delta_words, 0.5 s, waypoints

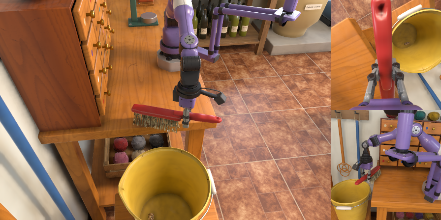R 62 568 545, 1 100 -1, -26 0 -97, 20. Camera 1426, -1 69 72, 100 1 0

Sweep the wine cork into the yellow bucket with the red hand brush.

R left 60 up 4 away 50 cw 33 tipleft 1 close 20
